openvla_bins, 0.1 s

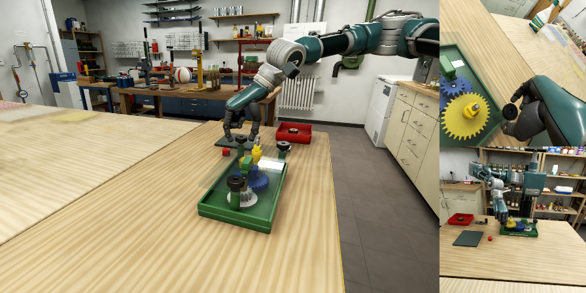R 55 -25 594, 1 93 37, -100 3 -4, 23, tips 15 20 124, 15 73 125, 6 44 74, -10 40 66, -21 39 59. Base. Camera 290, -1 -93 -37

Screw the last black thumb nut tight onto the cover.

129 128 128 129 102 118 62 128 128 128 128 128 128 128 128 128 128 128 128 128 128 128 128 128 128
